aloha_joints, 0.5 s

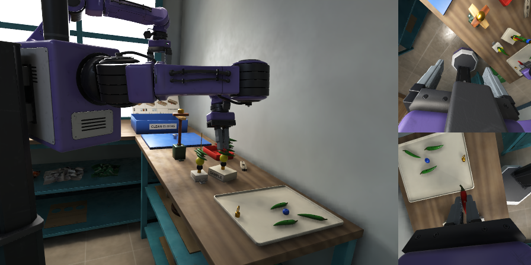R joints 97 55 77 104 -42 -132 40, 459 -304 183, -22 -31 -92, -83 56 0, 13. L joints 153 3 31 72 16 -103 61, 523 92 444, 0 0 -100, 0 -100 0, 94. Torso joints 767. Base. Camera -279 -709 426, 80 56 -23, 58 -81 6
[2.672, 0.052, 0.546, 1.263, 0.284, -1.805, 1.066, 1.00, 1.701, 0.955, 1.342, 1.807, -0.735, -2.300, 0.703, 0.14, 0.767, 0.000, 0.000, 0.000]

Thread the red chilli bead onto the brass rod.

[2.671, 0.051, 0.547, 1.262, 0.285, -1.805, 1.067, 1.00, 1.766, 0.491, 1.356, 1.390, -0.564, -2.360, 0.712, 0.09, 0.767, 0.000, 0.000, 0.000]
